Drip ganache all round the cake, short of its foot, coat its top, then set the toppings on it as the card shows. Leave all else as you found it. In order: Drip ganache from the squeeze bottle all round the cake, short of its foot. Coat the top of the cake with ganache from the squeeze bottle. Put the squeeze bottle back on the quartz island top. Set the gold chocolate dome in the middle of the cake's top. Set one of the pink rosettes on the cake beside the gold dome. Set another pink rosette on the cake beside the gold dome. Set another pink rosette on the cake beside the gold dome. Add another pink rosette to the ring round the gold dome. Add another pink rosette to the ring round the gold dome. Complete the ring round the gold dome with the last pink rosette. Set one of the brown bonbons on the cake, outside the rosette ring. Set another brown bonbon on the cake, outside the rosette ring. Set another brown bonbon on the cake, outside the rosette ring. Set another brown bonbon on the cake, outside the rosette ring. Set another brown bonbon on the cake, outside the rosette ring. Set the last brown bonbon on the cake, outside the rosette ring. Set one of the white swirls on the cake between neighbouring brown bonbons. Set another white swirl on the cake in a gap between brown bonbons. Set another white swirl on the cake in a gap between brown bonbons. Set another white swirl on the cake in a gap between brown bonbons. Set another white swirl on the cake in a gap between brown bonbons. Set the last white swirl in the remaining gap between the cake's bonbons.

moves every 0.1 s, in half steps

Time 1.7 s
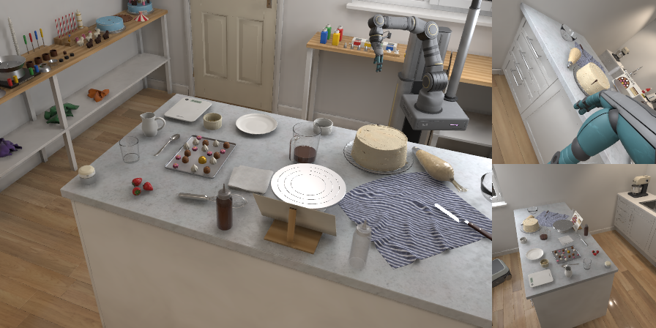C535 R666741816500600500499500400081t513490603i518589604m503590605e737711861

R501500497
R499494498
R499482498e500482500
R499464498e500464500
R500446496e500448500
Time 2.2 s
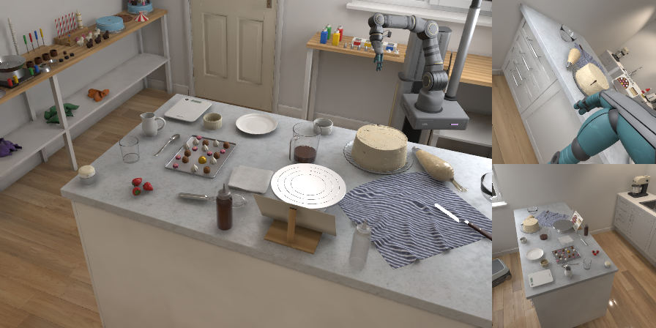C535 R666738816500600500499500400081t513490603i518589604m503590605e737709861

R501432497e499442498
R501430497e497442497
R499436498e499442498
R499442498e500442500
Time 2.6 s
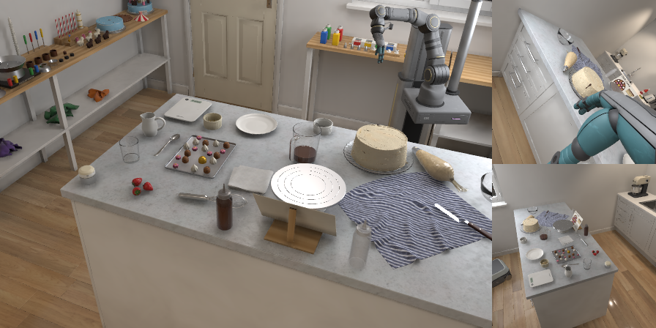C535 R666728816500600500499500400081t513490603i518589604m503590605e736700860

R499444498e500442500
R501446497e501442502
R501456497e502444504
hold
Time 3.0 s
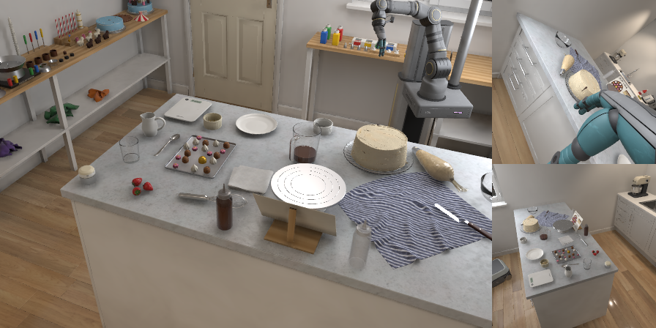C535 R666720816500600500499500400081t513490603i518589604m503590605e736691861

hold
hold
hold
hold
B500498500
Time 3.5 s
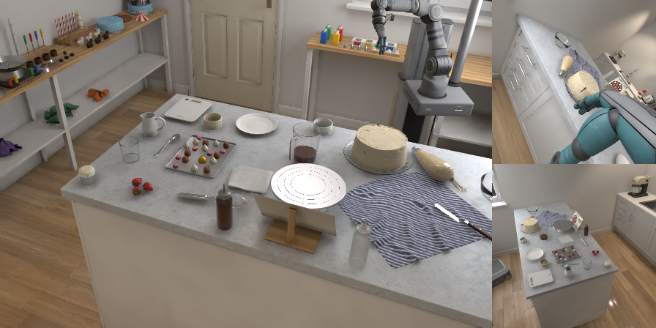C535 R666718816500600500499500400081t513490603i518589604m503590605e737688861

B501494498
B502488496
B502482495
B503476493
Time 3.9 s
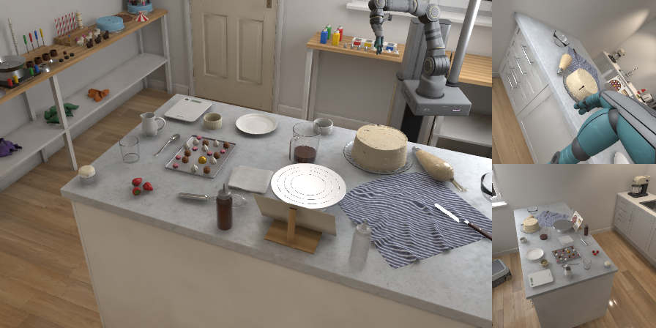C535 R661718816500600500498500400081t513490603i518589604m503590605e732688861

B504471491
B504465490
B504460489
B505454487
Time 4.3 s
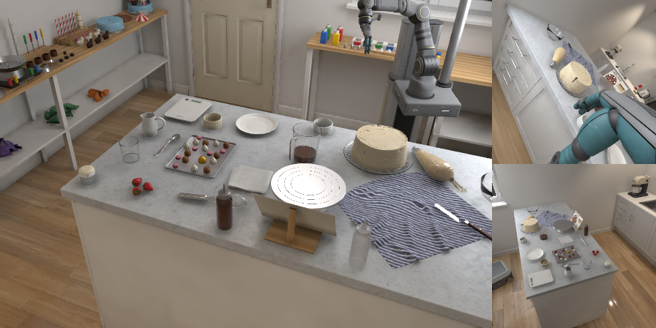C535 R646718817500600500495500400081t513490603i518589604m503590605e718688860

R497500497 B506450485
B507445484
B507442483
B507438482
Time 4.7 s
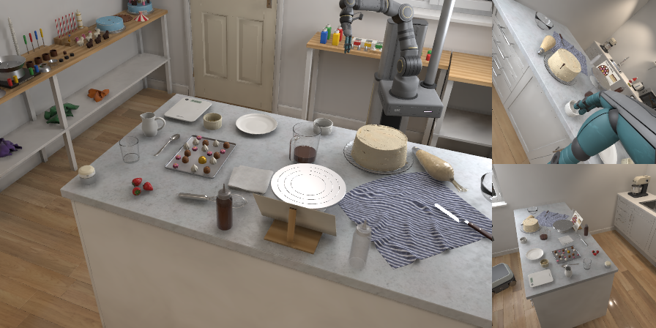C535 R622718819500600500491500400081t513490603i518589604m503590605e696688859

B507435481
B508431481
B508429480
B508427479
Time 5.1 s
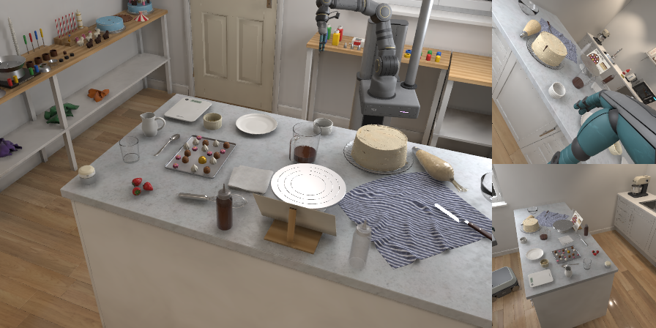C535 R591718824500600500485500401081t513490603i518589604m503590605e668688859

B508426478
B508425478
B508425478
B508425479
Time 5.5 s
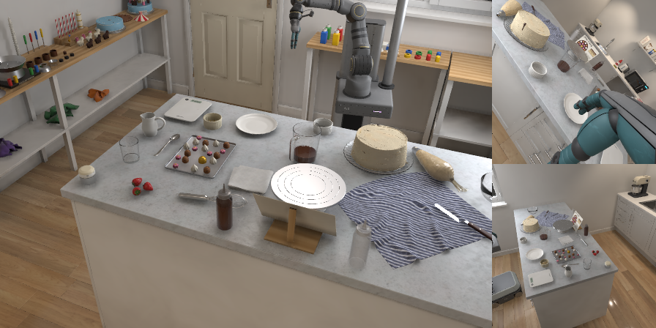C535 R558718832500600500479500402081t513490603i518589604m503590605e637688862

B509426479
B508427479
B508428479
B508430480
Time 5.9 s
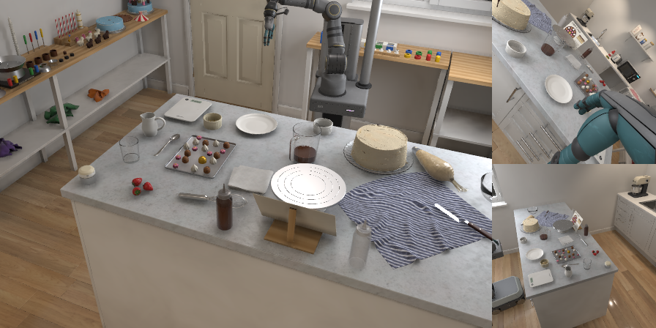C535 R526718841500600500473500404081t513490603i518589604m503590605e607688866

B508433480
B507436481
B506439482
B506442484
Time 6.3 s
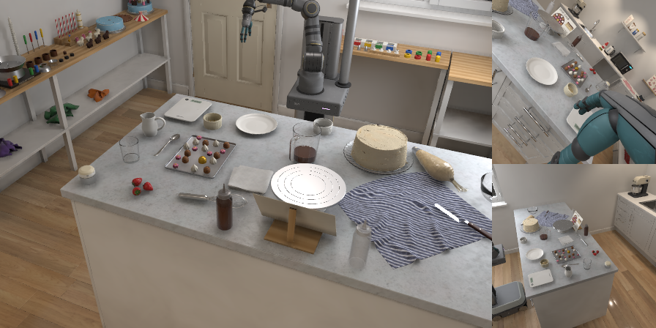C535 R498718851500600500467500406081t513490603i518589604m503590605e580688871

B506447485
B506452486
B506456487
B505461489
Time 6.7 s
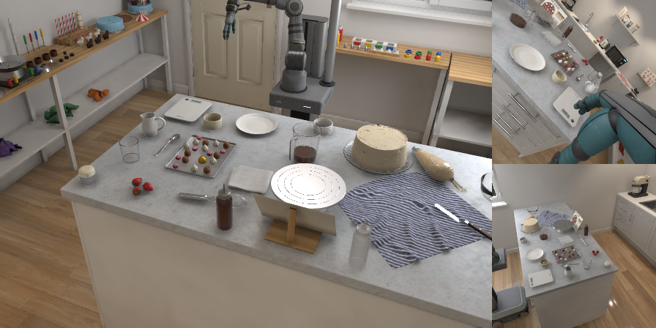C535 R478718860500600500463500407081t513490603i518589604m503590605e560688877

B504467490
B503473492
B503478494
B502484496
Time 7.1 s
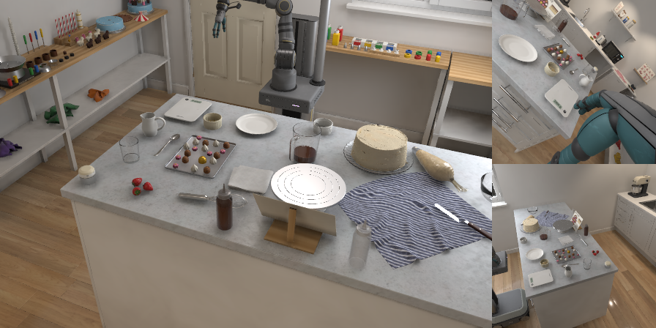C535 R466718865500600500461500408081t513490603i518589604m503590605e549688880

B501490497
hold
hold
hold
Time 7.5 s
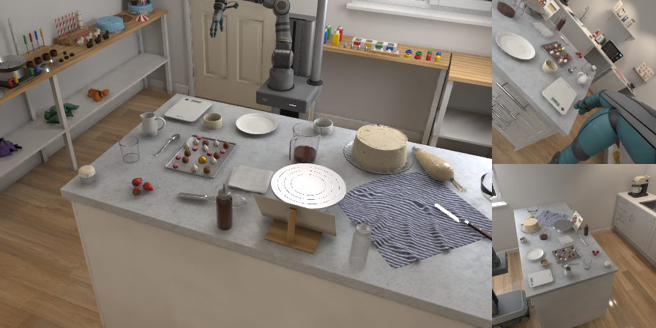C535 R463718867500600500461500408081t513490603i518589604m503590605e546688881

hold
hold
hold
B499498502
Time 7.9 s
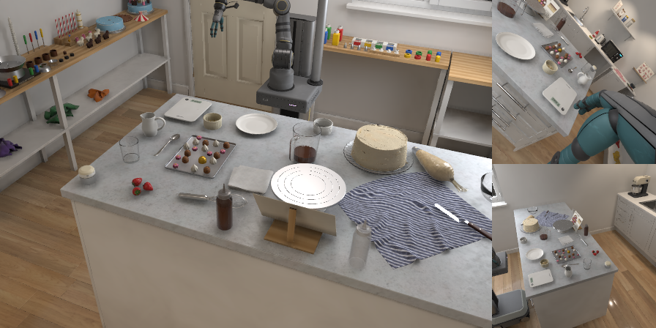C535 R463718866500600500461500408081t513490603i518589604m503590605e546688881

B497495506
B494491510
B492486514
B490482518
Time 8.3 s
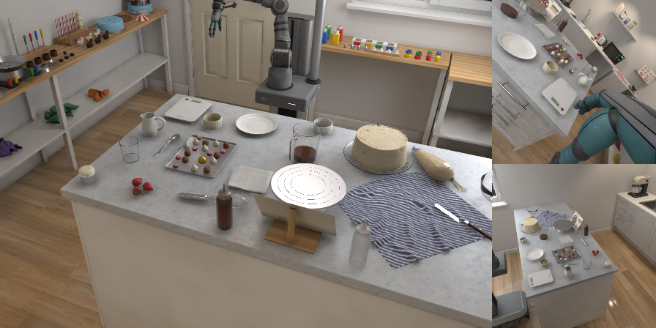C535 R460718867500600500464500407081t513490603i518589604m503590605e543688884

B487479522
B485475525
B483471529
B481467533
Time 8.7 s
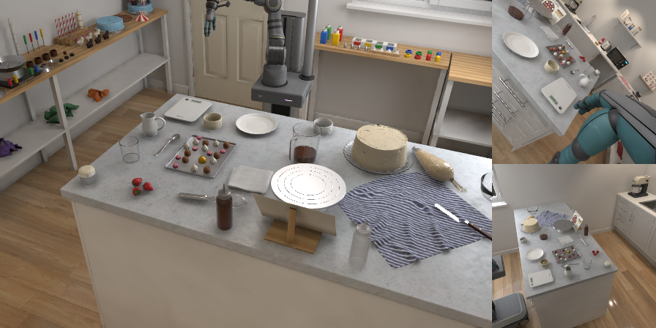C535 R452718870500600500471500404081t513490603i518589604m503590605e535688892

B479464537
B478461541
B476458544
B474454547
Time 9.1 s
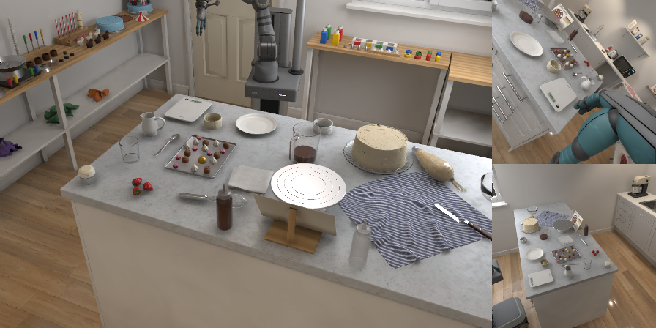C535 R440718873500600500483500401081t513490603i518589604m503590605e520688905

B473451549
B472448552
B470446555
B469444558
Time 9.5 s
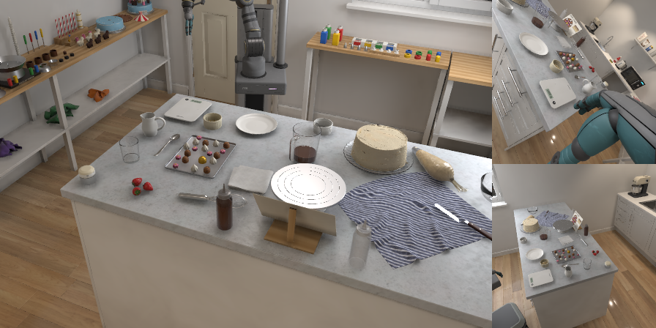C535 R424718875500600500499500400081t513490603i518589604m503590605e498688918

B468441560
B467439562
B466437563
B466436565
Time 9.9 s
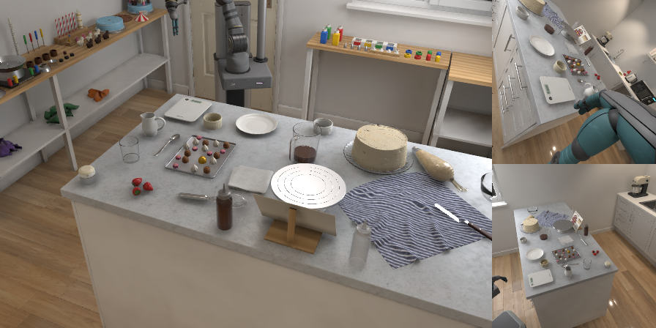C535 R404718873500600500517500401081t513490603i518589604m503590605e470688929

B465435566
B464434567
B464433568
B464432569
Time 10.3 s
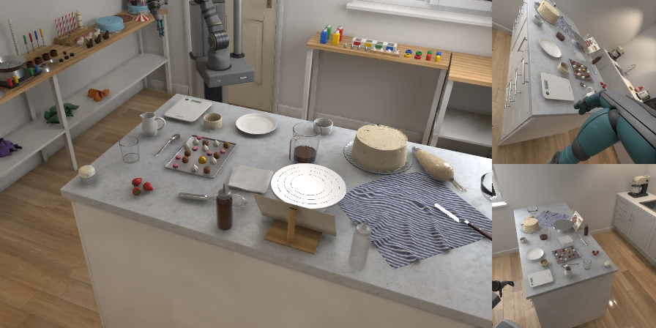C535 R384718867500600500537500407081t513490603i518589604m503590605e437688935

B464432569
B463432569
B463432568
B464433568
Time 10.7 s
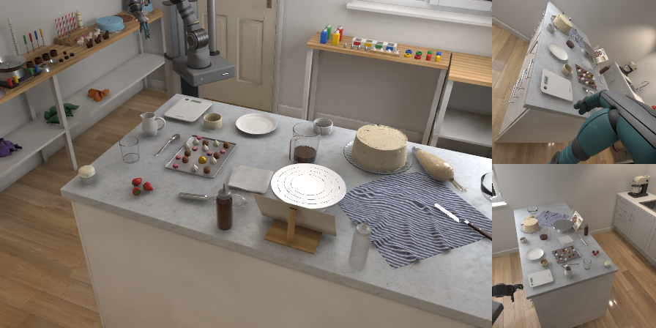C535 R365718857500600500555500416081t513490603i518589604m503590605e404688935

B465433567
B465434567
B465436565
B466437564
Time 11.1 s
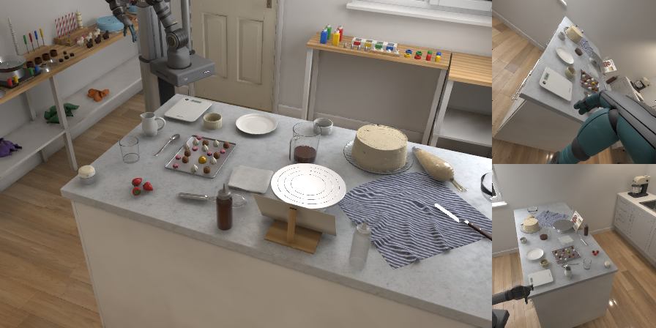C535 R350718844500600500570500429081t513490603i518589604m503590605e372688927

B467439562
B468441560
B469443558
B470445556
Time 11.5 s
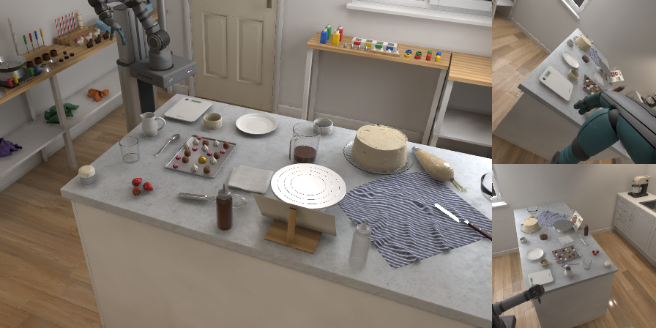C535 R338718830500600500581500442081t513490603i518589604m503590605e345688916

B471448553
B472451551
B474453548
B475456544
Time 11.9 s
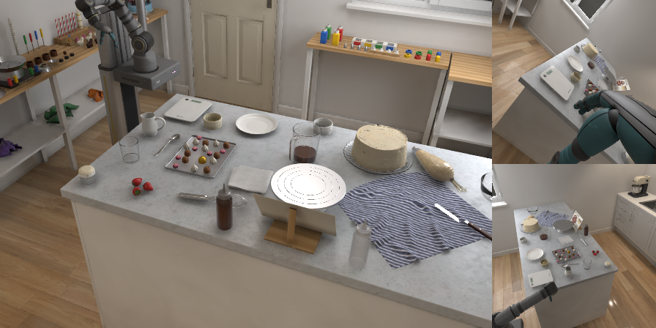C535 R330718817500600500589500455081t513490603i518589604m503590605e323688902

B477460541
B479463538
B481467534
B483470530
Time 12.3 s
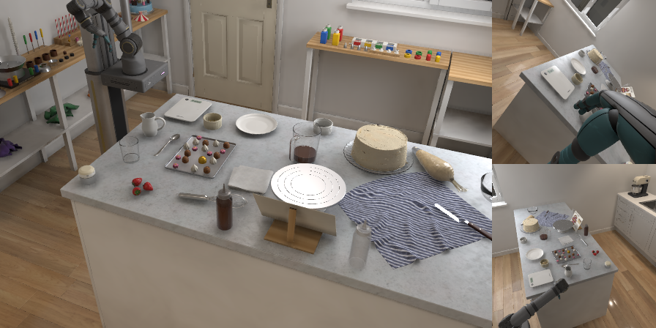C535 R325718806500600500594500465081t513490603i518589604m503590605e309688890

B485474527
B487478523
B489482519
B491486515
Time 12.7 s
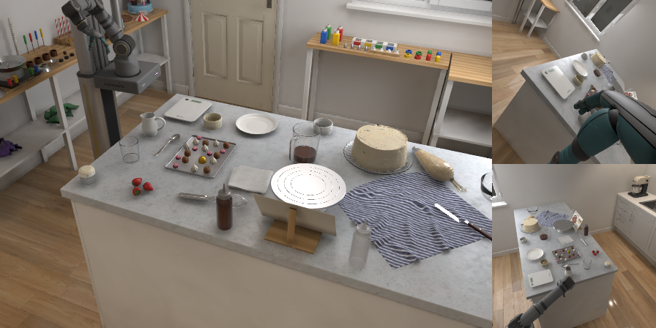C535 R323718800500600500596500471081t513490603i518589604m503590605e301688881

B494489511
B496493507
hold
hold
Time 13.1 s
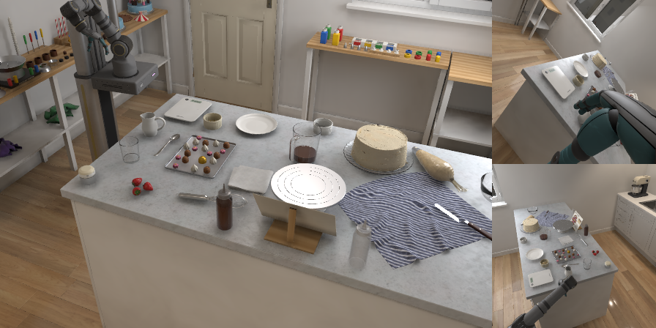C535 R323718798500600500596500472081t513490603i518589604m503590605e298688878

hold
hold
hold
B500499500
B500496500
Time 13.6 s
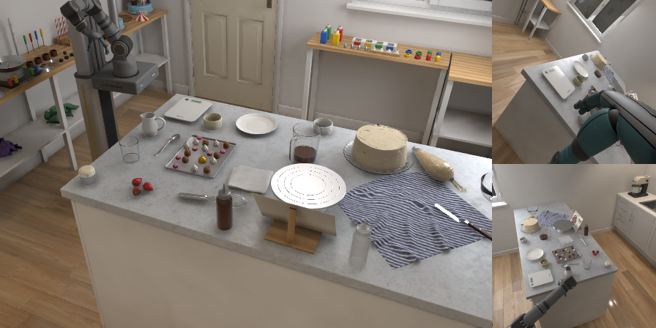C535 R323718798500600500596500472081t513490603i518589604m503590605e298688878

B500492499
B500488499
B501484498
B501479498
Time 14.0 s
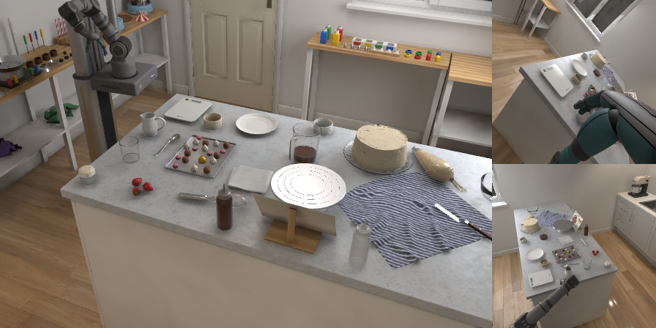C535 R321718794500600500596500472081t513490603i518589604m503590605e297688874

B501475498
B501471497
B501468497
B501464496
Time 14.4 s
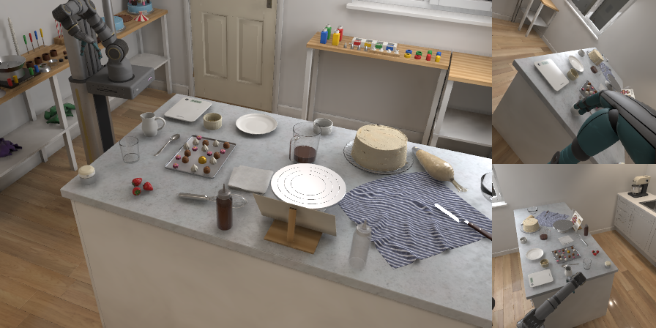C535 R318718782500600500596500471081t513490603i518589604m503590605e294688863

B501460496
B502456496
B502453496
B502450495
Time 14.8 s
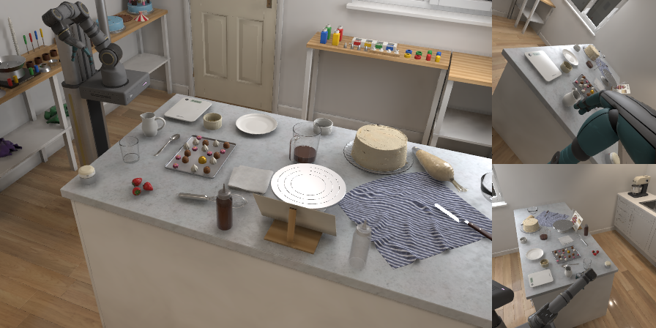C535 R312718764500600500595500470081t513490603i518589604m503590605e289688845

B501446495
B501443494
B502441494
B502438494
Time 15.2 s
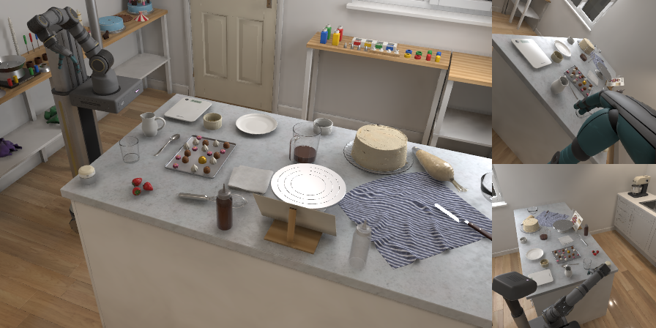C535 R304718741500600500595500469081t513490603i518589604m503590605e283688822

B502435494
B502433494
B502432493
B502430493
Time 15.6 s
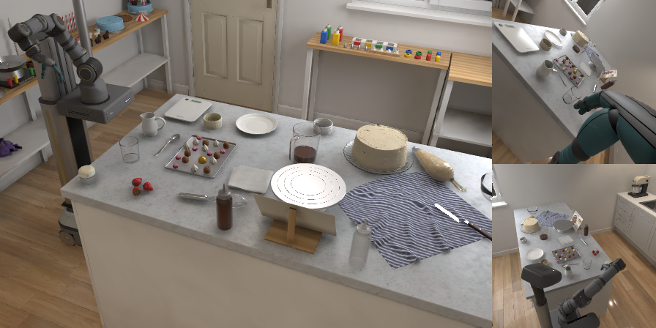C535 R294718714500600500594500467081t513490603i518589604m503590605e274688796

B503427493
B503426493
B502425493
B502424493
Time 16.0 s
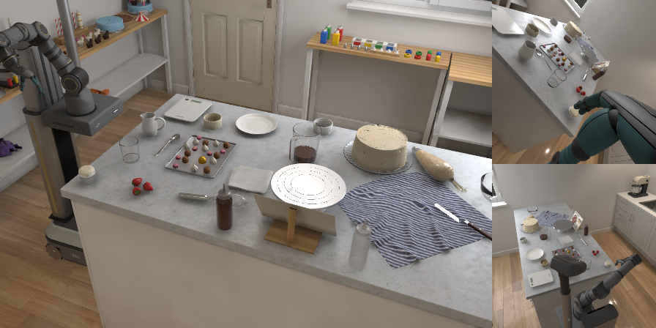C535 R283718684500600500594500465081t513490603i518589604m503590605e265688766

B502423492
B502423492
B502422493
B503422493
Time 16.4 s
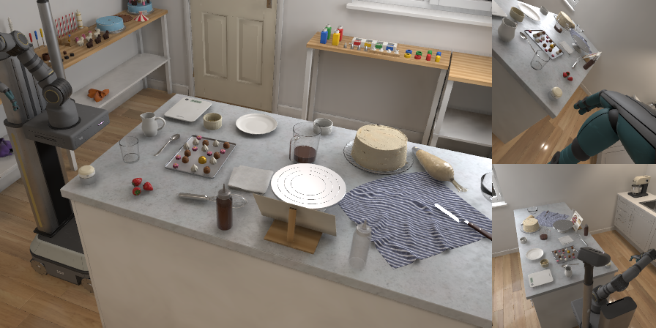C535 R270718653500600500593500463081t513490603i518589604m503590605e254688735

B503423492
B502423492
B502423493
B502424493
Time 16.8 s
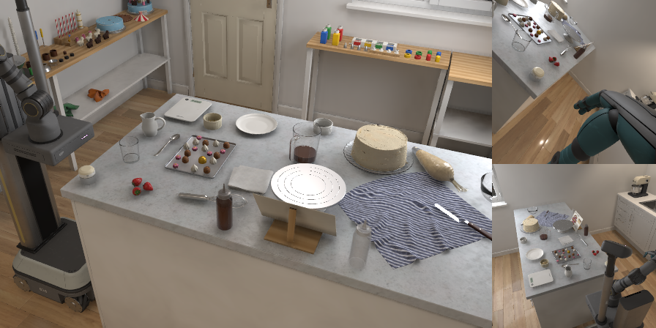C535 R256718622500600500592500461081t513490603i518589604m503590605e242688705

B502426493
B502427493
B503428493
B503430493
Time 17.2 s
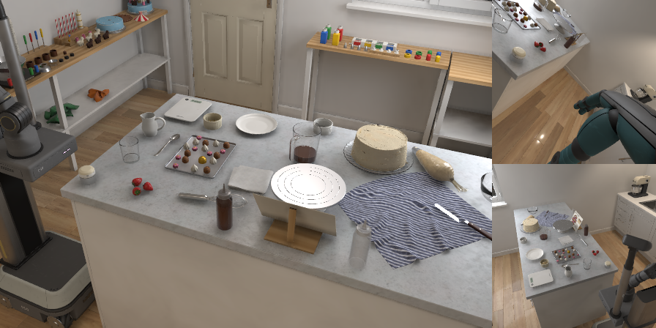C535 R243718593500600500591500459081t513490603i518589604m503590605e230688676

B502432493
B501434493
B502437494
B502440494
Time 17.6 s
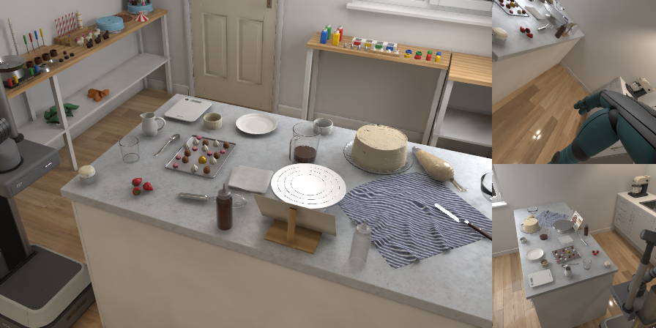C535 R230718567500600500590500457081t513490603i518589604m503590605e219688650

B502442495
B502444495
B502448495
B501451495
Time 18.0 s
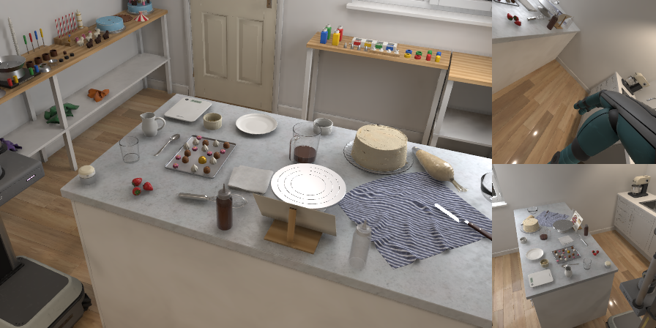C535 R219718545500600500590500456081t513490603i518589604m503590605e210688629

B501454495
B501458496
B502462496
B502466497
